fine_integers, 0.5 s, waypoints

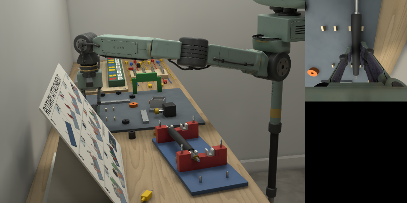R 875 -96 29, 0 0 -100, 99 -17 0, 21. Base. Camera 1058 1336 483, -26 -92 -29, -96 29 -5
87479,-9590,2898,-24018,-20247,-70,2103,0,0,0

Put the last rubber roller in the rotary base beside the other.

87356,-9403,5497,-24017,-20250,-68,1124,0,0,0
